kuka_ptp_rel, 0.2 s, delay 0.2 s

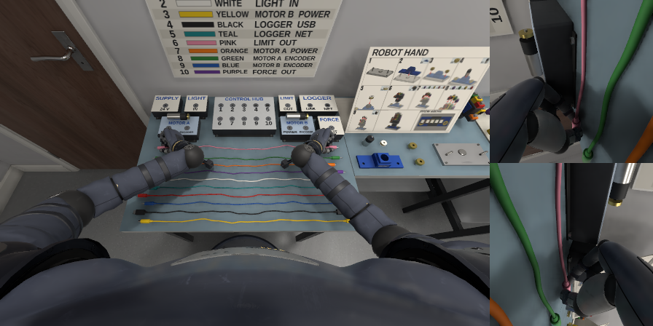R joints 12 23 -38 90 -39 -79 24, 516 -328 12, 2 -82 -58, 100 0 3, 0, tips 15 35 124, 16 58 125, 7 43 65, -10 40 58, -21 40 53. L joints 29 33 -67 89 -22 -92 42, 514 312 13, 2 82 -57, -100 0 -3, 1, tips 15 -35 124, 16 -58 125, 6 -44 66, -10 -40 59, -21 -40 53. Torso joints 776. Base. Head 0 63. Camera 113 0 667, 45 0 -89, 0 -100 0

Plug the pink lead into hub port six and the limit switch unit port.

R: PTP_REL {A1 0.32, A2 0.23, A3 1.78, A4 3.52, A5 3.53, A6 -0.86, A7 -2.05}
R: GRIP(0.0)
R: SET_little({little_x -0.3, little_y 1.0, little_z -1.3})
L: PTP_REL {A1 0.81, A2 1.30, A3 2.25, A4 4.29, A5 3.72, A6 -0.30, A7 -0.85}
L: GRIP(0.0)
L: SET_thumb({thumb_x -0.1, thumb_y 1.7, thumb_z 0.9})
L: SET_index({index_x -0.1, index_y -0.9, index_z 0.0})
L: SET_little({little_x -0.4, little_y -1.0, little_z -0.5})
